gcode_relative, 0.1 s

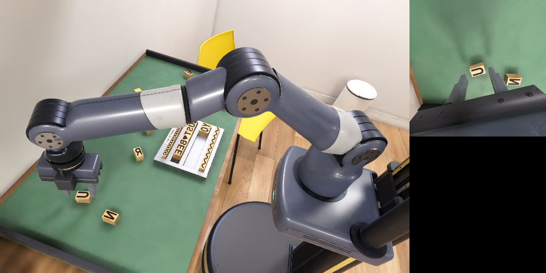R 642 297 55, 0 0 -100, -94 -33 0, 46. Base. Camera 351 536 627, 9 -68 -73, -94 -29 15

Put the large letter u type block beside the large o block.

G91 G1 X0.0 Y-0.1 Z-7.4 A0.0 B0.0 C0.3 S46.1
